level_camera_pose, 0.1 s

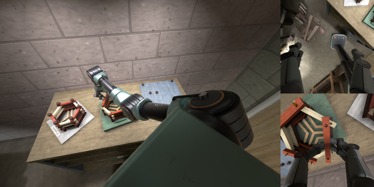R -255 640 488, 0 100 0, -99 0 17, 9, tips 0 -13 144, 12 13 146, -12 13 146. L -479 242 -95, 0 100 0, 71 0 71, 126, tips 0 75 145, 12 -74 147, -12 -74 147. Base. Head -45 50. Camera 1682, 0 77 64, 100 0 0
R436660372500600500401500517009t500500500i500500500m500500500 L380560226500600500571500571126t500500500i500500500m500500500 B500500500 E500500

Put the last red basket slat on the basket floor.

R436660372500600500401500517000t500523487i500480490m500482491 E501500
